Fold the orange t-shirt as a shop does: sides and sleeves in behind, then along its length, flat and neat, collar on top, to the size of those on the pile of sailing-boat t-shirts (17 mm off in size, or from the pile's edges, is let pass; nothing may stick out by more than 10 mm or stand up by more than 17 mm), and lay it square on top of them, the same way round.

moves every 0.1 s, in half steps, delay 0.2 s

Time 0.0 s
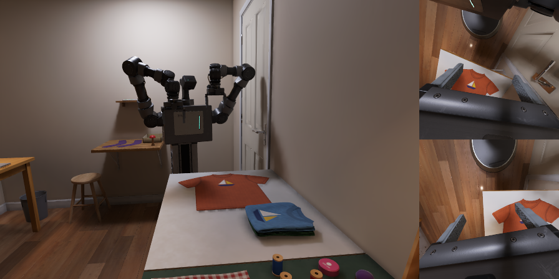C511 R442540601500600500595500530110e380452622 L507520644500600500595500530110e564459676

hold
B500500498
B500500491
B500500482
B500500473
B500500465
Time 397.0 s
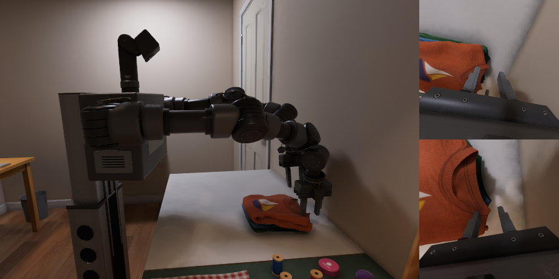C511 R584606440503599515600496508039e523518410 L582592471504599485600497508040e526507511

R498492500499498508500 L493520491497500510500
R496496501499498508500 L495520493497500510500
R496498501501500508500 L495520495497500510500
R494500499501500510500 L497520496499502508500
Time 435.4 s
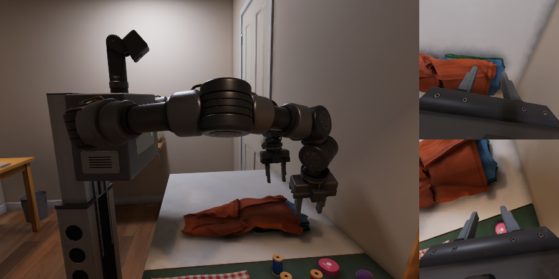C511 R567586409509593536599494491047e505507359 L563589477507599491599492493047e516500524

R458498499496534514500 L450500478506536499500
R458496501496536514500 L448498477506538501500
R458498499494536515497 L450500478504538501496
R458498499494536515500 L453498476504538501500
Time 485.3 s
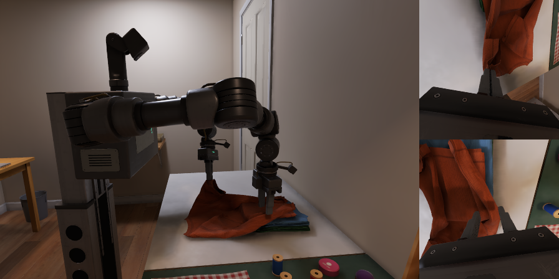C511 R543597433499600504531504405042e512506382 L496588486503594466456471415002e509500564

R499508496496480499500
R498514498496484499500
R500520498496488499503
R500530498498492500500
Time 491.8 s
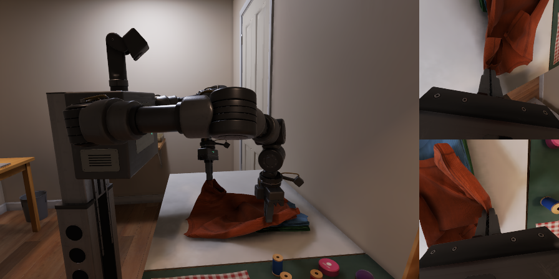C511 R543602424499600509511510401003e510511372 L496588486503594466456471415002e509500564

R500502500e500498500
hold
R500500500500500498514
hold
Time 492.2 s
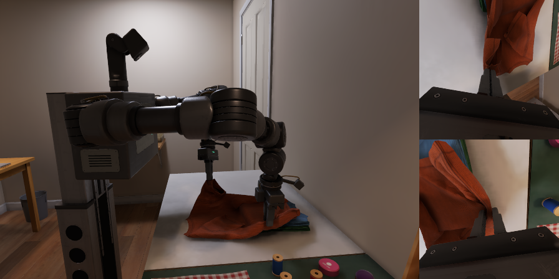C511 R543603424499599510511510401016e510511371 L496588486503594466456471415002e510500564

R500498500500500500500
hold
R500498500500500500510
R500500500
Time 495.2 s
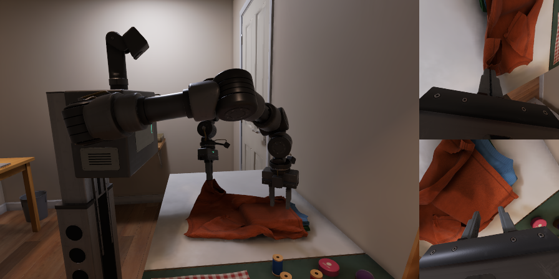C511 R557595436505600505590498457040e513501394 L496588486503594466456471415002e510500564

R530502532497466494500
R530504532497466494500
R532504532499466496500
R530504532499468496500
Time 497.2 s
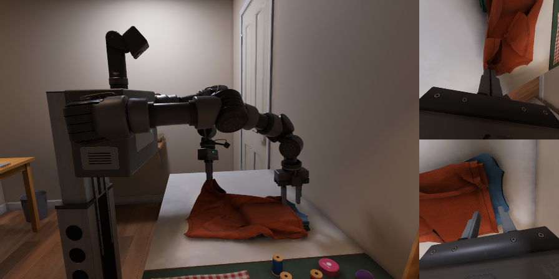C511 R571601450504600505600496507040e511514423 L496588486503594466456471415002e510500564

R498522500499500506500
R498520500499500506500
R498516500e492532519
R500510500500500502500
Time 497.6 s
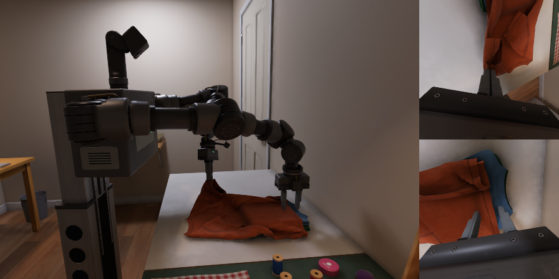C511 R570606450499600504600500507040e509521428 L496588486503594466456471415002e510500564

R500506500
hold
hold
hold
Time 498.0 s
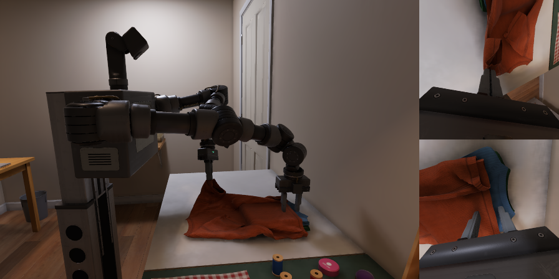C511 R570607450498600504600502507040e508524430 L495588486503594466456471415002e510500564

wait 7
R500506500
hold
hold
R500506500500498500492
hold
hold
hold
R502506500
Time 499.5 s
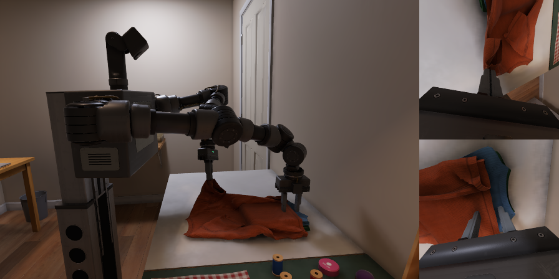C511 R570607450497600504600502508033e508524430 L495588486503594466456471415002e510500564

hold
hold
hold
R502504500
hold
R502506500
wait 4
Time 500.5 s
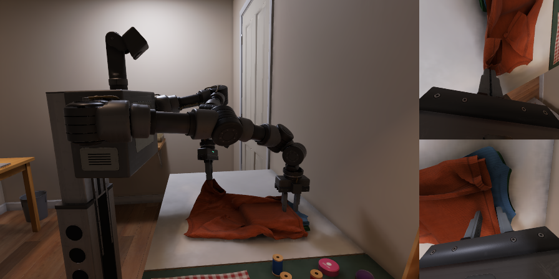C511 R570607450497600504600502508032e508523430 L495588486503594466456471415002e510500564

hold
hold
hold
R502504500
hold
R502506500
hold
hold
hold
hold
hold
hold
hold
R502504500
hold
R502506500
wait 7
R502504500
hold
R502506500
hold
hold
hold
hold
hold
hold
R502504500
hold
R502506500
R502506500502500500490
R502506500502500500490
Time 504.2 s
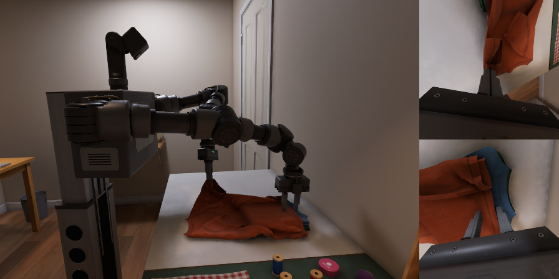C511 R570607450497600504600502508032e508523430 L495588486503594466456471415002e510500564

hold
R504506501500500498503
R504504501500500498496
R500506500
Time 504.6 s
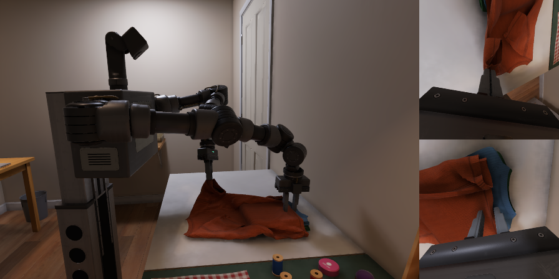C511 R570607450497600504600503508026e508523430 L495588486503594466456471415002e510500564

hold
hold
R502504500500500500492
hold
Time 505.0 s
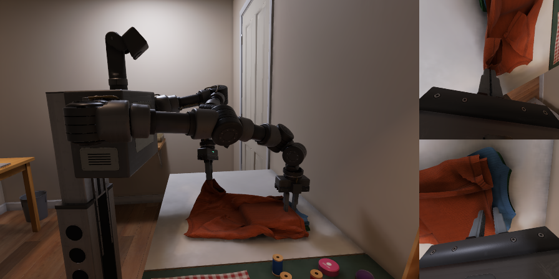C511 R570607450497600504600502508019e509523429 L495588486503594466456471415002e510500564

hold
R502506500
hold
hold
R502506500500500498503
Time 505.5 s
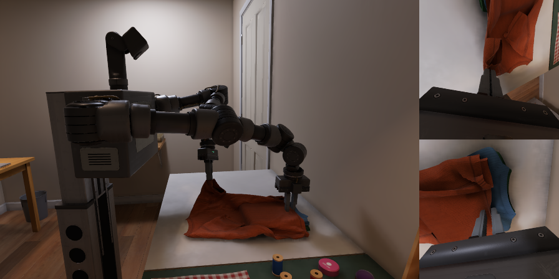C511 R570607450497600504600503508012e509523430 L495588486503594466456471415002e510500564

R502506500500500498496
R502506500500500500500
hold
hold
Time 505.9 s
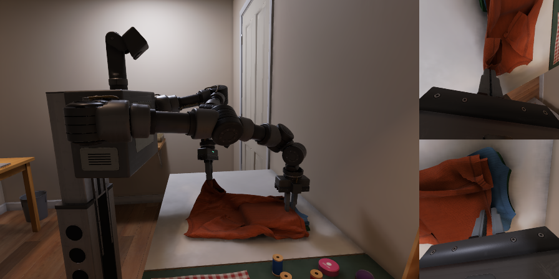C511 R570607450498600504600502508014e509523430 L495588486503594466456471415002e510500564

hold
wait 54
R502502500500500498500 L504500499
R502498500501500496500
R504494501503500494500 L506502499
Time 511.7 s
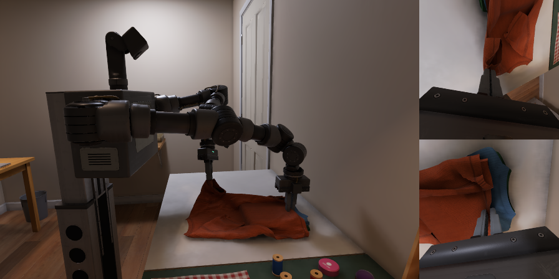C511 R570607450498600504600502508007e509523430 L496588486503594466456471415002e510500564

R504490501503500492495 L508502497
R506492503501502490500 L508502497
R509494505501500490500 L506500497
R513498508501500490500 L506502499500500502500
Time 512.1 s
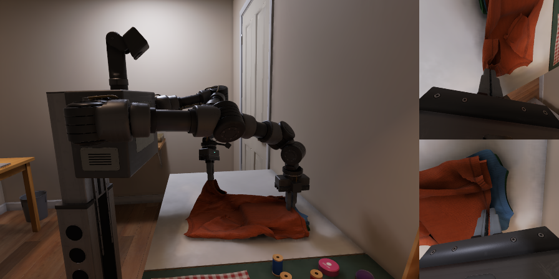C511 R571606451503600505600497507003e510519425 L497589485503594466456471415002e510500564

R515500508503500490500 L508502499
R513502508503500492500 L508502497
R509502505501500492500 L508500497
R504506502501500494500 L506502497
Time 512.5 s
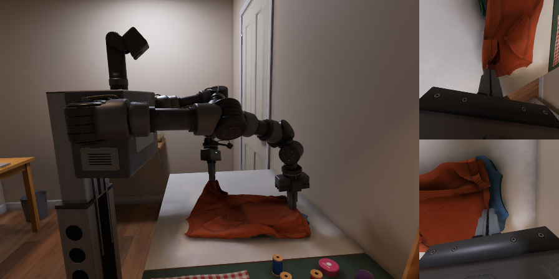C511 R573605452509599507599490508003e511518422 L499589485502594466457470415002e510501564

R502508500
L502500500
L502500500
hold
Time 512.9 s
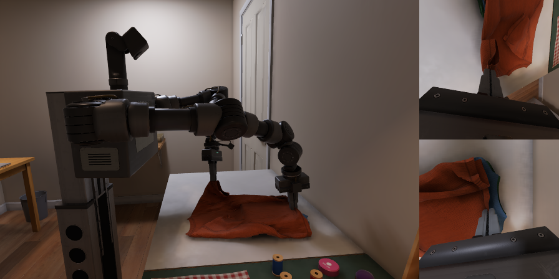C511 R574606453512599507599488508003e511518421 L500589484502594466457470415002e510501564

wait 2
R502498500
R504494501
R508494501500502498500
R510496501501502496500
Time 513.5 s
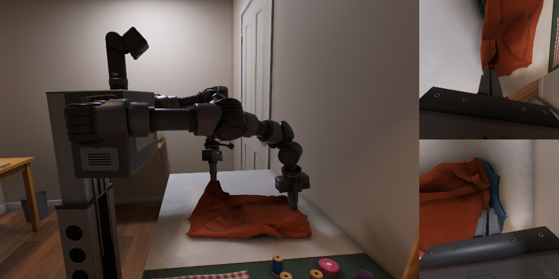C511 R574606453512599507599488508003e511518422 L500589484502594466457470415002e510501564

R508498501501500496500
R506500501501500496500
hold
R502502498
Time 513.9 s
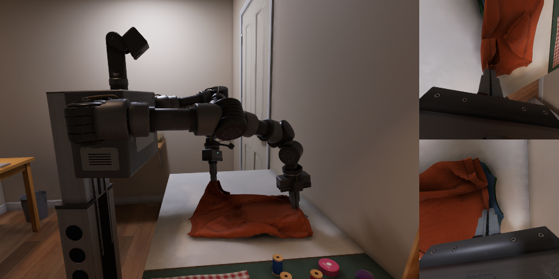C511 R576605453514599507599486507003e511518421 L500589484502594466457470415002e510501564

hold
hold
hold
R506498501500500500511
R512498502500500500521e493516525
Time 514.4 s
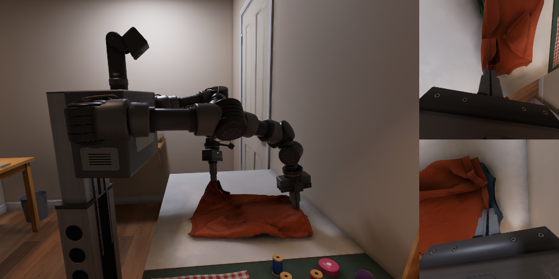C511 R576606453514599507599485507003e511518421 L500589484502594466457470415002e510501564

R512498502e490522529
R512498502500500500520e491520527
R510498501e491516523
R510498503
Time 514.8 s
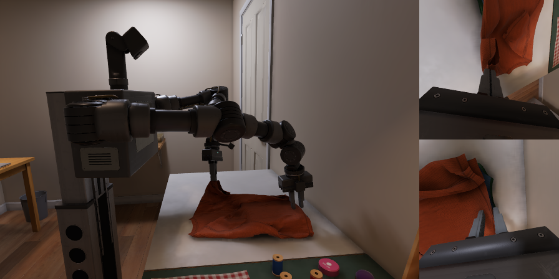C511 R578605453514599507599485507030e510522426 L500589485502594466457470415002e510501564

R506498501
hold
hold
hold
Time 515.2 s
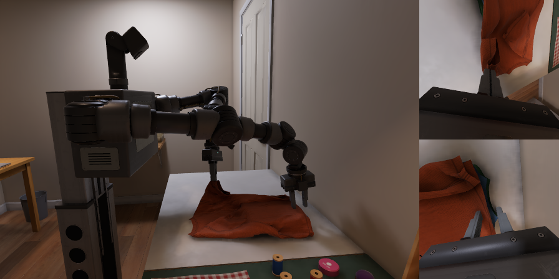C511 R580605453514599507599485507033e509523429 L500589484502594466457470415002e510501564

R500498498
R498490498500502498500
R494478497501502496500
R490464497503504494500
R487454494505506493500
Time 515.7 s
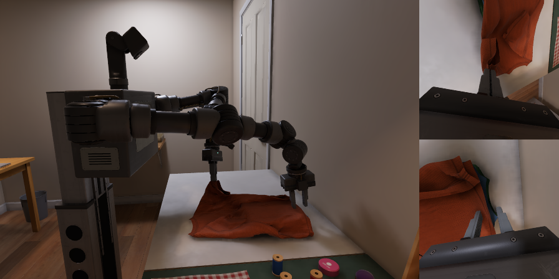C511 R579603453516598507599484506033e510520426 L500589485502594466457470415002e510501564

R479458491506512497500
R469468490506518503500
R459478487505520509500
R455482486507522509500e506490440
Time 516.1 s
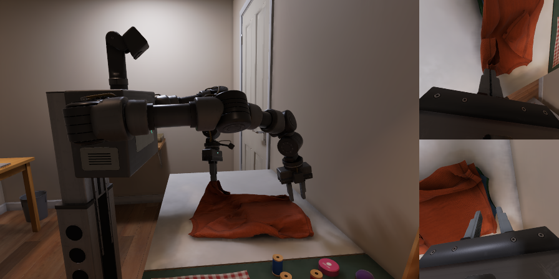C511 R575595451519598509598481497033e513511411 L500589484502594466457470415002e510501564

R450484484507522509500e502496436
R446488481507522509500
R444490481505522509500
R444486483505522509500
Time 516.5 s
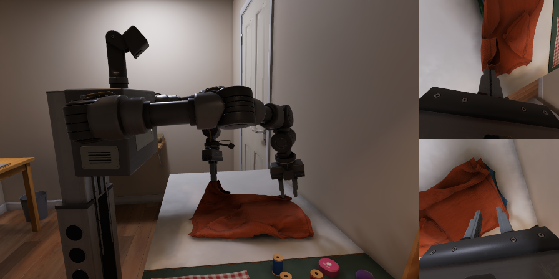C511 R565592448515598511597488481033e514509398 L500590484502594466457470415002e510502564

R439492484507520509500e495492443
R441494487507522509500e494490449
R443496489507522509500e494492455
R445498491505522509500e494498465
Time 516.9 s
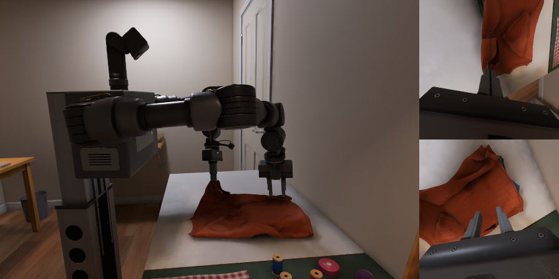C511 R553590445512598514594494465033e513507386 L500589484502594466457470415002e510501564

R446500495503522508500e495494475
R448502497501522508500e496486485
R448504499499522508500
R448504499499522508500
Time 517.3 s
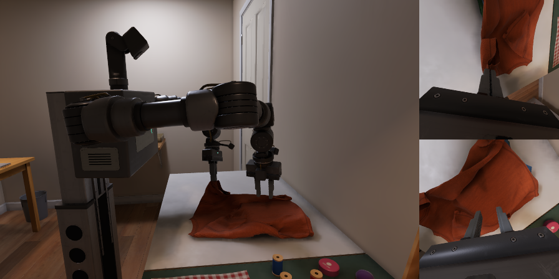C511 R542590444508599515587500451033e512506380 L500589484502594466457470415002e510501564

R447508503499522508500e499494494
R447510505499522508497e499488504
R447510507499522508497e500492502
R446512509499524508500
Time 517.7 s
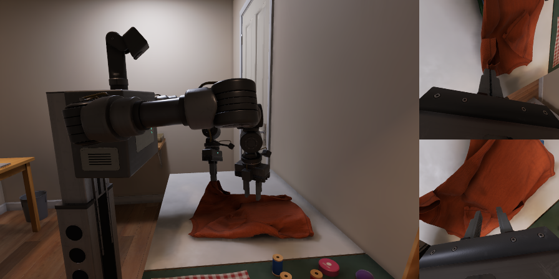C511 R531591444506599513578504437033e511505380 L500589484502594466457470415002e510501564

R446514509499524508500
R448516512499522508500
R450518512501520508500
R454516512501518506500
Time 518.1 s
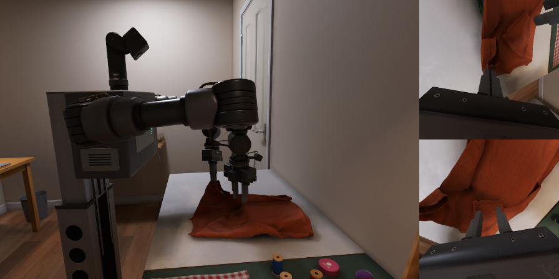C511 R520594446502599512566507425030e512507381 L500589484502594466457470415002e510501564

R465512510499514504500
R475510509499510504500
R487506504
hold
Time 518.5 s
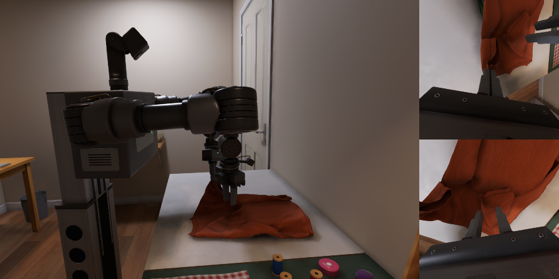C511 R513597448500599512557509419030e512510383 L500589484502594466457470415002e510501564

hold
hold
R501504504498502500500
R501510510496502499500
R500518516494502501500
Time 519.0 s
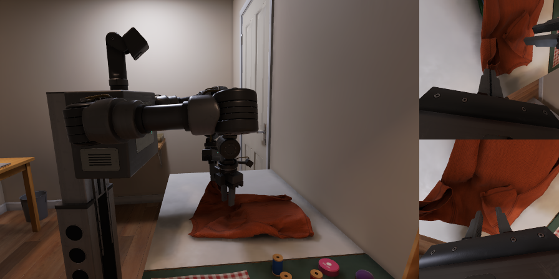C511 R512597449500599511556509418030e513510383 L500589484502594466457471415002e510501564

R500524518492502501500e507500539
R500528518492504501500e504502547
R502530516492504499500e502510545
R500532512492504499500e504518535
